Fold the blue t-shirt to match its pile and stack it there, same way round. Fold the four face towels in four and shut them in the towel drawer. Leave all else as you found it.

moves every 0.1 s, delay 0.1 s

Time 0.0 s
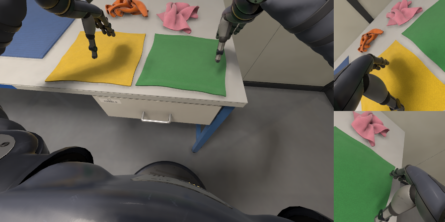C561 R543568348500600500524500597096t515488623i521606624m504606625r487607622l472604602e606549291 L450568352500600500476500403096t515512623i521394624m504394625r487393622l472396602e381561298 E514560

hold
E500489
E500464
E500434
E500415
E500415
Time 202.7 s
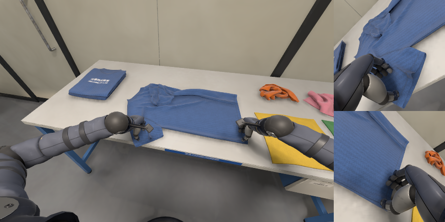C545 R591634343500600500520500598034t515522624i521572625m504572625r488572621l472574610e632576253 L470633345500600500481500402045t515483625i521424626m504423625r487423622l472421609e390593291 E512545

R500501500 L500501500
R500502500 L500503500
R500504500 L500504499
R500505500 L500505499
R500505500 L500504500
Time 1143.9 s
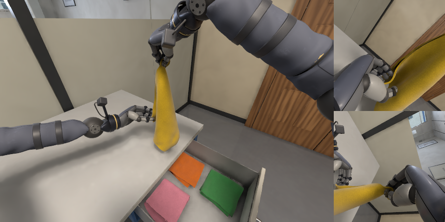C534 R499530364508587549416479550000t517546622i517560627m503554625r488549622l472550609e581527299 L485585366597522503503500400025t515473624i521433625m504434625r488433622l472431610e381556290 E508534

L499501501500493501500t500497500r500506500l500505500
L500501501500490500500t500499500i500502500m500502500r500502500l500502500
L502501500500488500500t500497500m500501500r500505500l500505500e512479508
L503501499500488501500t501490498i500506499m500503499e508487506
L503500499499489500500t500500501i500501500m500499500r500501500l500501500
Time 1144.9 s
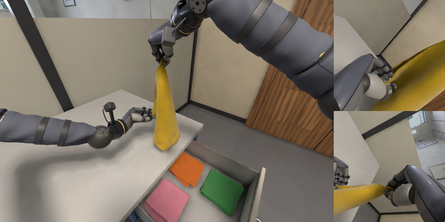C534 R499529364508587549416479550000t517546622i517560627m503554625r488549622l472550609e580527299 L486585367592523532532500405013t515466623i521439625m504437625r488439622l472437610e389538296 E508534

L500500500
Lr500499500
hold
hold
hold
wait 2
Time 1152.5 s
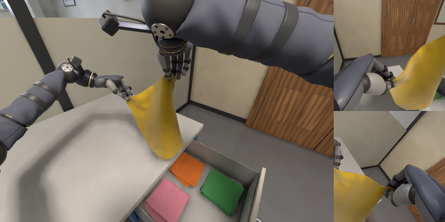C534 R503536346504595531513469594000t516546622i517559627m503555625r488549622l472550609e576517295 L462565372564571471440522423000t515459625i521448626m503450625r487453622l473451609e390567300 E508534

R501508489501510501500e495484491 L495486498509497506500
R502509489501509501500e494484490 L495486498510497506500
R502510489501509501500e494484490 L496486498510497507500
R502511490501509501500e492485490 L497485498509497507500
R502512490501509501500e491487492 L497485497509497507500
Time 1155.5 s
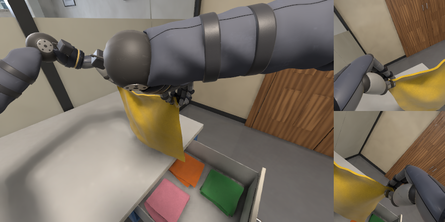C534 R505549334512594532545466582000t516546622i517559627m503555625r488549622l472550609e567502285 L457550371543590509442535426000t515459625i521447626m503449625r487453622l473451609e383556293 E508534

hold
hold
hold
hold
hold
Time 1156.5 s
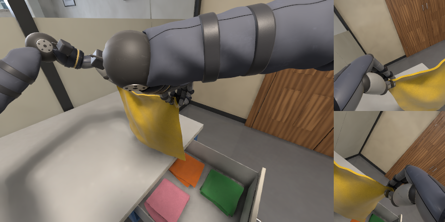C534 R505549334512594532545466582000t516546622i517559627m503555625r488549622l472550609e567502285 L457550371543590509442535426000t515459625i521447626m503449625r487453622l473451609e383556293 E508534

R497500496e495493494 L496500497
R496500495501500500500e493490491 L495500496
R495499494e493492492 L494500495501500500500
R495500494501500499500e494495495 L493500496
R496500495 L493499496501500499500
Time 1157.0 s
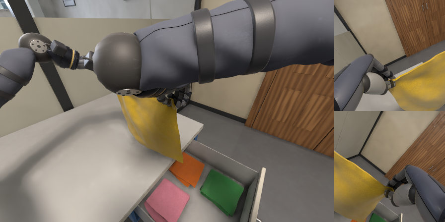C534 R503549332512594533545465582000t516546622i517559627m503555625r488549622l472550609e565499283 L454550369543590510442536427000t515459625i521447626m503449625r487453622l473451609e381557291 E508534

R496500495 L494500496
R495500494 L493500496
R495500494501500500500 L493499496
R496500494 L494499496501500499500
R497500495 L494499497
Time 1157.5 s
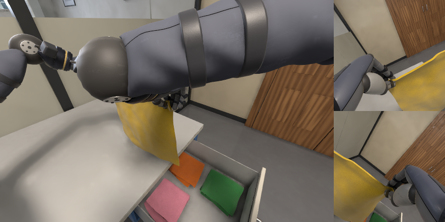C534 R500549329513593535545463582000t516546622i517559627m503555625r488549622l472550609e562498282 L450550367544589511443537427000t515459625i521447626m503449625r487453622l473451609e379557288 E508534

R497500496 L495500498
R498500496500500499500 L496500498
R499500497 L497500499
hold
hold
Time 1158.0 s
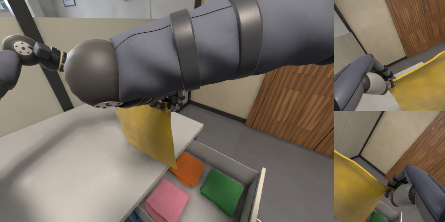C534 R499549327513593535544463582000t516546622i517559627m503555625r488549622l472550609e560498281 L449549366545589512443538427000t515459625i521447626m503449625r487453622l473451609e377558285 E508534

hold
hold
hold
hold
L499500500
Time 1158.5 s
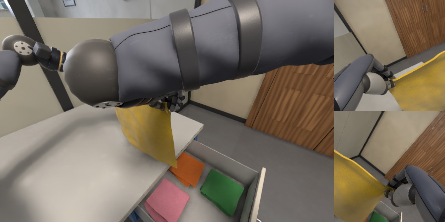C534 R499549327513593535544463582000t516546622i517559627m503555625r488549622l472550609e560498281 L449550365545589511443538427000t515459625i521447626m503449625r487453622l473451609e377558285 E508534

hold
hold
hold
hold
hold
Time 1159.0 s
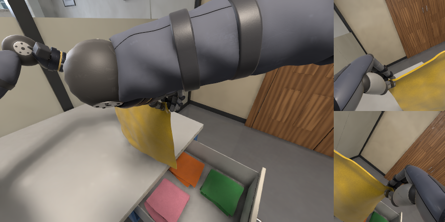C534 R499549327513593535544463582000t516546622i517559627m503555625r488549622l472550609e560498281 L449550365545589511443538427000t515459625i521447626m503449625r487453622l473451609e377558285 E508534

hold
hold
hold
hold
hold
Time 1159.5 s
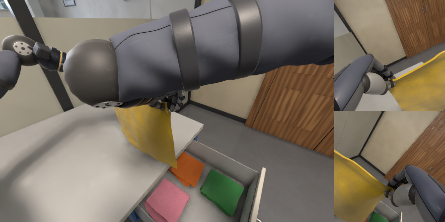C534 R499549327513593535544463582000t516546622i517559627m503555625r488549622l472550609e560498281 L449550365545589511443538427000t515459625i521447626m503449625r487453622l473451609e377558285 E508534

hold
hold
hold
hold
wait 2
R502503500 L499503501
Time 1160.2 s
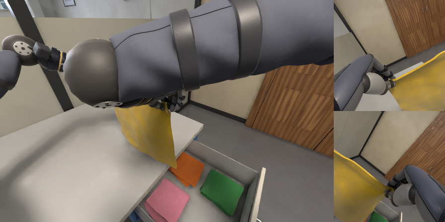C534 R499549327513593535544463582000t516546622i517559627m503555625r488549622l472550609e560498281 L449550365545589511443538427000t515459625i521447626m503449625r487453622l473451609e377558285 E508534

R502507501 L500506502
R503510503 L502510504
R505513505 L503513506
R509514508 L506514509
R512513512 L510514513
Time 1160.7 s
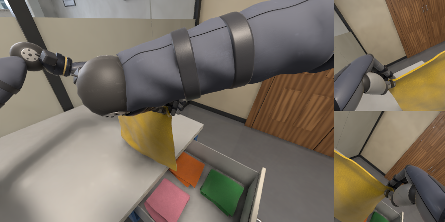C534 R500554329513593535544463582000t516546622i517559627m503555625r488549622l472550609e560499283 L450554367545589511443538427000t515459625i521447626m503449625r487453622l473451609e377559285 E508534

R513512514 L512512516
R514512515e509505504 L512511517
R514513515 L511513516
R512514513 L510514515
R511515512 L510515514
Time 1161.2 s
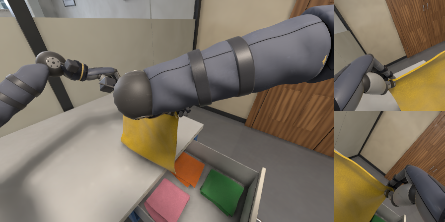C534 R506561337513593535544463582000t516546622i517559627m503555625r488549622l472550609e565503286 L456561375545589511443538427000t516459625i521447626m503449625r487453622l473451609e382561291 E508534

R512516513 L509516513
R512517512 L509517513
R512517511 L509517513
R511517512 L509517513e507504507
R511517512 L509516513e508503508
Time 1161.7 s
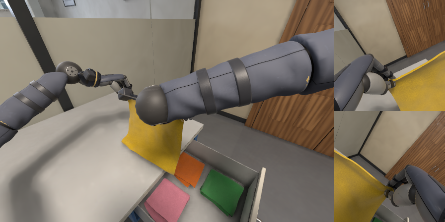C534 R512570343513593535544463582000t516546622i517559627m503555625r488549622l472550609e569508290 L461570382545589511443538427000t516459625i521447626m503449625r487453622l473451609e386565296 E508534

R512516512 L509516514e508504507
R512516512 L509516514
R512517512 L509516514
R512517512501501500500e504507504 L509516514501499500500
R512516512 L509516514
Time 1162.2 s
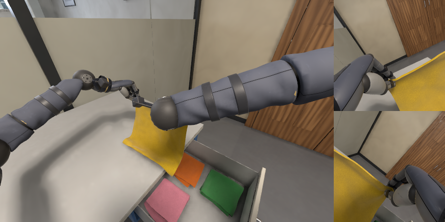C534 R517579350513593535544463582000t516546622i517559627m503555625r488549622l472550609e572513293 L467579389545589511443538427000t516459625i521447626m503449625r487453622l473451609e391567301 E508534

R512515512 L509515514
R512516513501500499500 L509515514501500500500
R513516513e509516507 L510516514
R512516512e512521508 L510516514501499499500
R512516512e511519507 L509515514502499499500
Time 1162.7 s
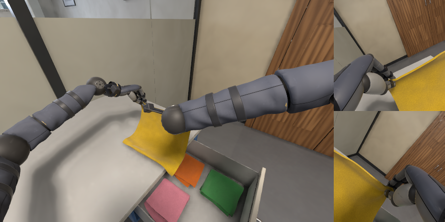C534 R523587357514592536544461581000t516546622i517559627m503555625r488549622l472550609e574518296 L473587396545588512443539428000t516459625i521447626m503449625r487453622l473451609e398571306 E508534

R513515513501500499500e511520507 L509514514
R513515513502500499500e512522507 L510514515
R513515513e510519505 L510515515501500500500
R513514514 L510514515
R513514514501500499500 L510513515
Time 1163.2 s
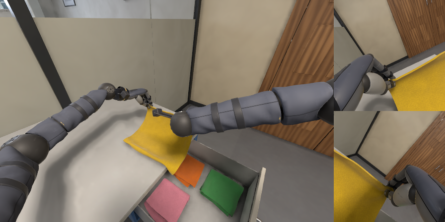C534 R528595365514591538544460580000t516546622i517559627m503555625r488549622l472550609e580529300 L478595403546588513444541428000t516459625i521447626m503449625r487453622l473451609e406575310 E508534

R514514513 L510512515501499499500
R514513514 L510513516502499499500
R514513514501501499500 L511513516
R514514514 L511512516501500500500
R514513514502500499500e503507501 L510511516
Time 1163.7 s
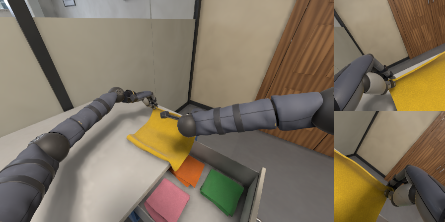C534 R535602372516591539543458580000t516546622i517559627m503555625r488549622l472550609e582535301 L485602411548587515444543429000t516459625i521447626m503449625r487453622l473451609e417578315 E508534

R513511512 L509510514501499500500
R511508510 L507508511502499499500
R508506507 L504506509
R506505505 L502505507
R505503503 L501502504
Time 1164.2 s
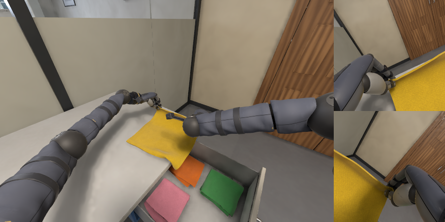C534 R539607378516590540543457579000t516546622i517559627m503555625r488549622l472550609e583538302 L490607417549586516445545429000t516459625i521447626m503449625r487453622l473451609e428579318 E508534

hold
hold
hold
hold
E507508
E520525
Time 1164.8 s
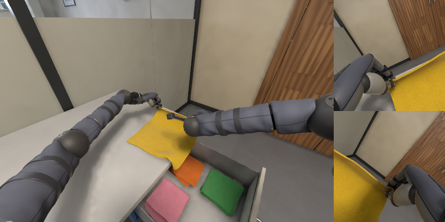C534 R540607379516590540543457579000t516546622i517559627m503555625r488549622l472550609e584539302 L490607418549586516445545430000t516459625i521447626m503449625r487453622l473451609e430579319 E508534

E532540
E532540
hold
hold
hold
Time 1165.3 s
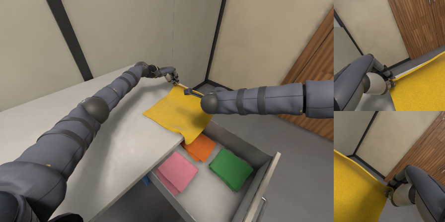C544 R560603374521590538553457573000t516546622i517559627m503555625r488549622l472550609e593535291 L516603419550586510436545438000t516459625i521447626m503449625r487453622l473451609e443575329 E516544

hold
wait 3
R501499498 L497498500
R499497496 L496497499
R497495494 L494495497
R496494493500500500500 L492494495
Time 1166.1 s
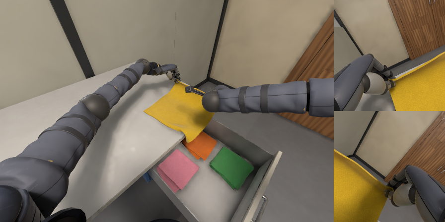C544 R560603373521590538554457572000t516546622i517559627m503555625r488549622l472550609e593535291 L516603419550586509436545438000t516459625i521447626m503449625r487453622l473451609e442575329 E516544

R494493492 L490492494500500501500
R493491491499499500500 L488491492
R491489490e498489498 L487489491499500501500e477494497
R489487488e496487498 L485488490
R487485486499499500500 L484484489
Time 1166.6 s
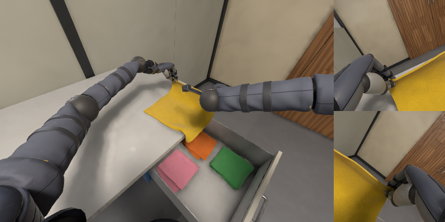C544 R556598369520590538553457573000t516546622i517559627m503555625r488549622l472550609e592531290 L512598415549586509435544438000t516459625i521447626m503449625r487453622l473451609e433574328 E516544

R486483486 L483483487499499501500
R486483486499499501500 L482482487
R485483486499498501500 L482482487499500501500
R486482487 L482481488
R486481487498499500500e495485496 L483481489499500501500
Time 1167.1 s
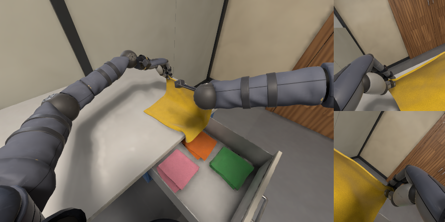C544 R547590362518591537551459575000t516546622i517559627m503555625r488549622l472550609e591526289 L503590407548587508435542437000t516459625i521447626m503449625r487453622l473451609e419571325 E516544

R486480487498499500500e495486496 L483481489
R486480487498499501500e496488496 L483480489499500501500
R487480488498499501500e496487495 L484479490499500502500
R487480489499498500500e495487495 L485479490
R487480489499498500500e495488496 L484479490499500501500
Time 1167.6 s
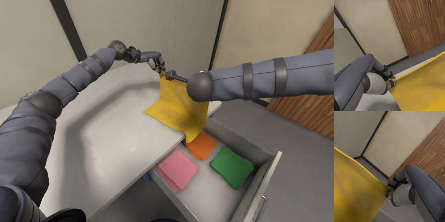C544 R539579356516592535550461578000t516546622i517559627m503555625r488549622l472550609e589519287 L495579401547588506434540436000t516459625i521447626m503449625r487453622l473451609e410566322 E516544

R486479489498499501500e495488496 L483478491499500501500
R486479490498499501500e495488495 L484478491499500501500
R486479490 L484479491499500501500
R486479490499499500500 L484480491499500502500
R485479490498498501500 L483479491499500502500
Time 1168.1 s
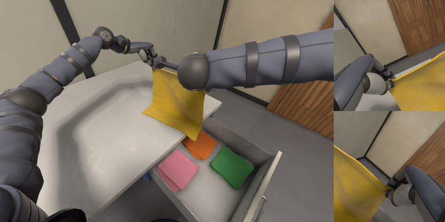C544 R531568350514593534548464580000t516546622i517560627m503555625r488549622l472550609e585512284 L487568395545589505433538436000t516459625i521447626m503449625r487453622l473451609e404561318 E516544

R485480489498498501500 L483479491498500501500
R485480490 L482480491499500501500
R485480491499499501500 L482480491499500501500
R484480491498498501500e491489495 L482480492499500501500
R485480491498498500500 L483479492499500502500
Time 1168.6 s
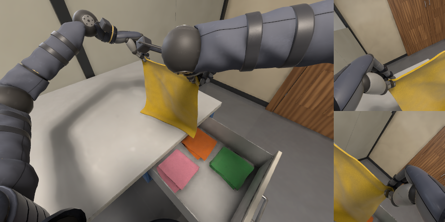C544 R522557345512594532547466582000t516546622i517560627m503555625r488549622l472550609e581508283 L478558390544590503433535435000t516459625i521447626m503449625r487453622l473451609e399557315 E516544

R485479492 L483479492
R484480492499499501500 L482479493499500501500e494489494
R482481492498498501500 L481481493499500501500
R482482491 L480482493499500501500
R481484491499499500500 L479484492499500502500
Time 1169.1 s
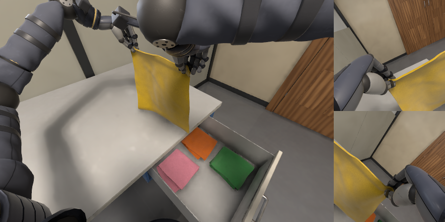C544 R513546341510595530544469584000t516546622i517560627m503555625r488549622l472550609e575502281 L469546386542591502432533435000t516459625i521447626m503449625r487453622l473451609e395551312 E516544

R479489489499499501500e483491498 L477489490499500502500
R478493488499499501500 L476494488
R478497488 L477497488499500501500
R481500489499500500500 L479500490
R484501490 L483501491499500501500
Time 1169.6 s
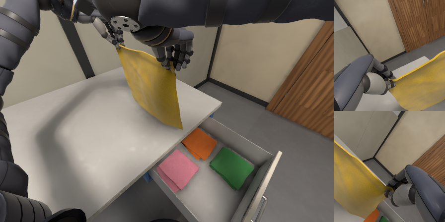C544 R501541335508596528543471585000t516546622i517560627m503555625r488549622l472550609e565499280 L457542380540592500431530434000t516459625i521447626m503449625r487453622l473451609e390550307 E516544

R486501491499500500500e486493495 L486502492
R489502492e488490492 L488502493
R491502493e490492493 L490502494
R494502495e494496496 L492502496
R496501497e496499499 L495502498499500501500
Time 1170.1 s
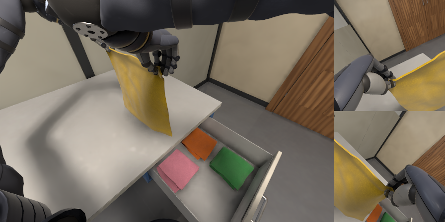C544 R494543331508596527543472586000t516546622i517560627m503555625r488549622l472550609e558496278 L450543376539592499431529434000t516459625i521447626m503449625r487453622l473451609e386551302 E516544

Re498500500 L497501499
hold
hold
hold
R501500500
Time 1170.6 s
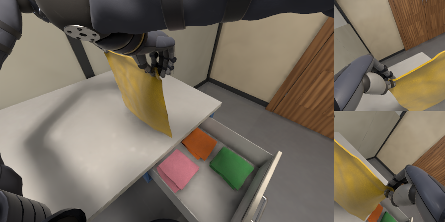C544 R493543330508596527543472586000t516546622i517560627m503555625r488549622l472550609e557496278 L448544375539592499431528434000t516459625i521447626m503449625r487453622l473451609e385551301 E516544

hold
hold
hold
hold
hold
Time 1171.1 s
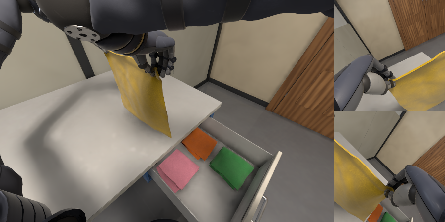C544 R493543330508596527543472586000t516546622i517560627m503555625r488549622l472550609e557496278 L448544375539592499431528434000t516459625i521447626m503449625r487453622l473451609e385551301 E516544

hold
hold
hold
hold
hold
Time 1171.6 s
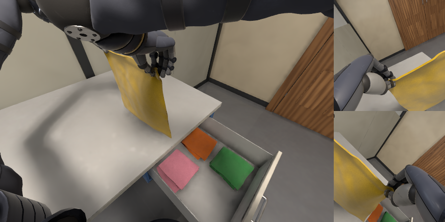C544 R493543330508596527543472586000t516546622i517560627m503555625r488549622l472550609e557496278 L448544375539592499431528434000t515459625i521447626m503449625r487453622l473451609e385551301 E516544

hold
hold
R501503500 L499503501
R500506501 L499506502501500499500
R500510502501500500500 L498510504
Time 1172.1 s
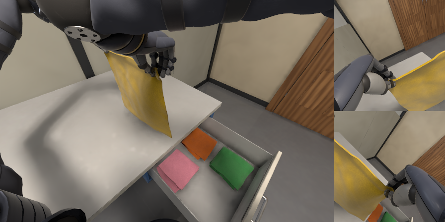C544 R493544330508596527543472586000t516546622i517560627m503555625r488549622l472550609e557496278 L448544375539592499431528434000t516459625i521447626m503449625r487453622l473451609e385551301 E516544

R501513503502500499500 L498513505501499499500
R504516505502500499500 L502516507502499498500
R508517507502500499500 L506517509502500498500
R512514511502500499500e508509508 L510514512502500499500
R515510513502500499500e512513511 L513510515502500499500
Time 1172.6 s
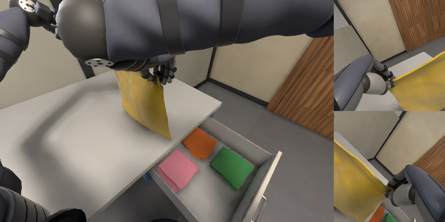C544 R494551333509595530543469585000t516546622i517560627m503555625r488549622l472550609e557499280 L449551378542591501432532434000t516459625i521447626m503449625r487453622l473451609e384554300 E516544

R517508514e514513510 L515509515501500499500
R517509513501500499500e515514510 L515509515501500499500
R516511512e515517512 L513510514
R514513511501500499500e513516510 L512512513501499499500
R514514511e512517510 L512515513501499499500
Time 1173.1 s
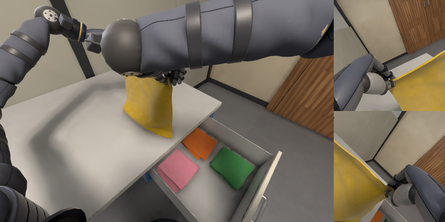C544 R501556340510594533542466584000t516546622i517560627m503555625r488549622l472550609e564507286 L457557385543590503432535435000t516459625i521447626m503449625r487453622l473451609e388556305 E516544

R513515510501501499500e512520511 L511516512
R513517510 L511516511501500499500
R512518509501500499500 L510517511
R512517509 L509517511502500500500
R512517509501500500500 L510517510
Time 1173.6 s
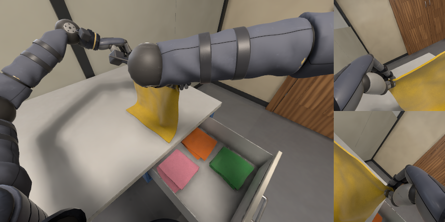C544 R508565346512593534542464583000t516546622i517560627m503555625r488549622l472550609e569515290 L463565391545589504433537436000t516459625i521447626m503449625r487453622l473451609e392559309 E516544

R513517509 L510517511501499499500
R513516509501500499500 L511516512
R514517510 L511516512
R513516510501500500500 L511516512501500500500
R513516510501500500500 L511516512
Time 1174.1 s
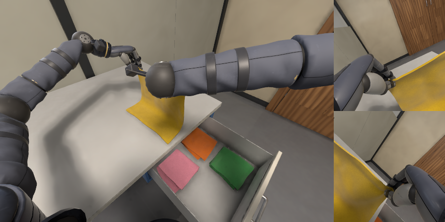C544 R514573351512593536541463583000t516546622i517560627m503555625r488549622l472550609e574520292 L469574397546589505433538436000t516459625i521447626m503449625r487453622l473451609e396563313 E516544

R514516510e507506501 L511515511501499500500e509503507
R514516510501501499500 L511515512
R514515510 L511515512501500499500
R514516510 L511515512
R514516510 L511515512
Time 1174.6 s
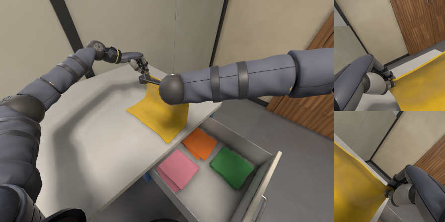C544 R520582357513592537542461582000t516546622i517560627m503555625r488549622l472550609e577525294 L476582403547588506434540436000t516459625i521447626m503449625r487453622l473451609e402566317 E516544

R514515510501500500500 L511515512501499500500
R515514511 L511515513
R515515511501500499500 L512514513502500500500
R515515511e506506500 L512514513
R515515510 L512514512501499499500
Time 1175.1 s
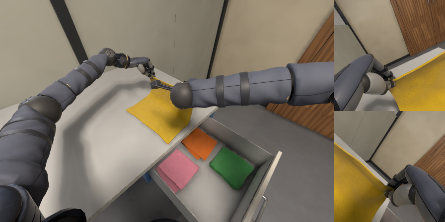C544 R527590363513591538541460582000t516546622i517560627m503555625r488549622l472550609e581530294 L483590409548588507434541437000t516459625i521447626m503449625r487453622l473451609e410570321 E516544

R515514510501500499500 L512514512
R515514511 L512514513
R516514511 L512513513501500500500
R517514511501501499500 L513512513502500499500
R516513511 L513512513
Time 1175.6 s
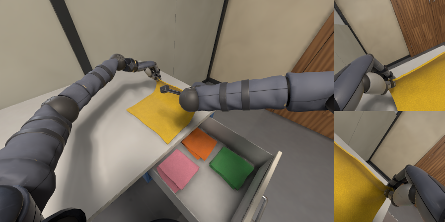C544 R534598370514591539541459581000t516546622i517560627m503555625r488549622l472550609e584535295 L490598415549587508435542437000t516459625i521447626m503449625r487453622l473451609e421573325 E516544

R514511509501500500500 L510511512
R512509507501500500500 L508508510501499500500
R510507505501500499500 L506505508
R508505504 L504504506
hold
